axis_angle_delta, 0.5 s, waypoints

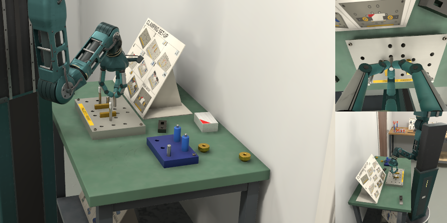R 26 318 90, 1 0 -100, 43 -90 0, 6, tips 0 -11 151, 10 6 151, -10 6 151. Base. Camera 1321 -997 787, -58 72 -38, 77 64 3

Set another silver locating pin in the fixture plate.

position: 0.0 0.3 -1.2; rotation: 0.88 0.43 0.19 0.1; gripper: 0.8; thumb: 0.0 1.8 -1.1; index: -2.3 -1.3 -1.6; middle: 2.2 -1.3 -1.6
base: 0.0 0.0 0.0
